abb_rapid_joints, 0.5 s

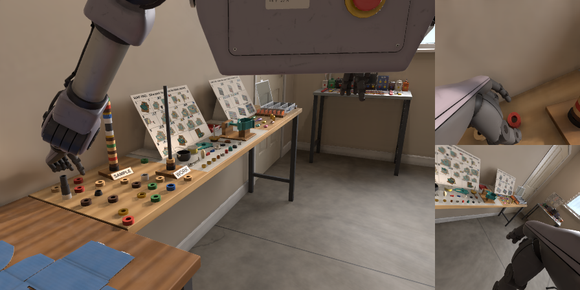R joints -39 132 134 18 -36 119, 465 -290 305, 0 0 -100, 100 0 0, 96, tips 15 -12 123, 26 105 124, 5 106 125, -16 106 122, -40 102 103. L joints 15 35 59 20 -41 58, 529 627 49, 30 -22 -93, -49 -87 4, 36, tips 15 -12 125, 24 -81 126, 5 -44 74, -11 -40 66, -27 -38 60. Torso joints 518. Base. Camera -470 116 445, 95 1 -30, 0 -100 -2
T_ROB_R: MoveAbsJ [-39.2,132.2,134.0,17.5,-35.8,118.7], vmax, fine, tool0;
T_ROB_R: g_MoveTo 96.0;
T_ROB_R: Set_thumb [15.0,-12.0,123.1];
T_ROB_R: Set_index [25.9,105.4,124.4];
T_ROB_R: Set_middle [5.0,106.3,125.3];
T_ROB_R: Set_ring [-16.1,106.2,121.7];
T_ROB_R: Set_little [-39.7,102.0,103.2];
T_ROB_L: MoveAbsJ [15.0,35.0,58.7,19.6,-41.1,58.3], vmax, fine, tool0;
T_ROB_L: g_MoveTo 35.5;
T_ROB_L: Set_thumb [15.3,-11.9,124.6];
T_ROB_L: Set_index [23.6,-80.9,125.5];
T_ROB_L: Set_middle [5.0,-43.9,74.0];
T_ROB_L: Set_ring [-11.3,-39.9,65.6];
T_ROB_L: Set_little [-27.1,-37.8,59.5];
Set_torso [518.2];
Set_base [0.0,0.0,0.0];

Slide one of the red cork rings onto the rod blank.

T_ROB_L: MoveAbsJ [15.5,34.4,57.3,18.9,-40.2,58.0], vmax, fine, tool0;
T_ROB_L: Set_thumb [15.2,-12.3,124.6];
T_ROB_L: Set_index [23.3,-81.1,125.5];
T_ROB_L: Set_middle [5.0,-43.9,73.6];
T_ROB_L: Set_ring [-11.5,-39.9,65.3];
T_ROB_L: Set_little [-27.3,-37.9,58.9];
Set_base [0.2,0.0,0.0];
